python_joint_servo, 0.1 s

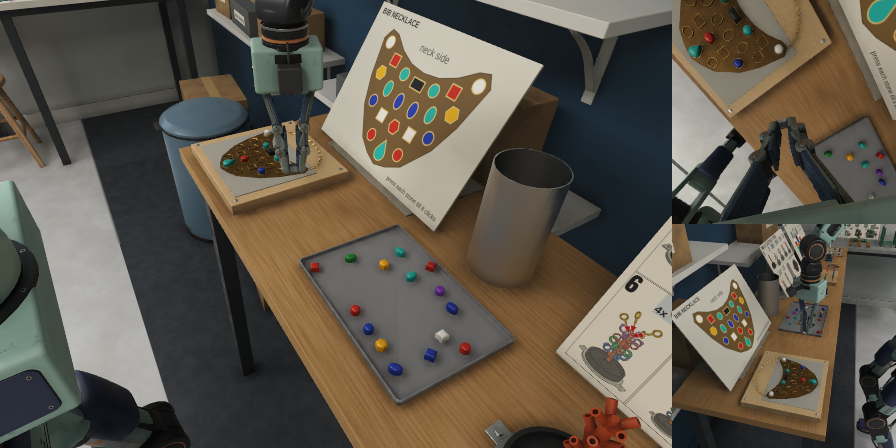R joints -21 31 1 110 -2 39 -42, 458 171 117, 1 -1 -100, 91 -41 1, 12. Torso joints 400. Base. Camera 163 -380 489, 44 64 -63, 83 -56 2
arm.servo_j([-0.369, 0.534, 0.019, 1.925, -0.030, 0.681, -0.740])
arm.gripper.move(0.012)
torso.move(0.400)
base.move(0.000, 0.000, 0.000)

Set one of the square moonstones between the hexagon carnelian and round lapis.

arm.servo_j([-0.439, 0.580, 0.059, 1.859, -0.051, 0.698, -0.727])
arm.gripper.move(0.000)
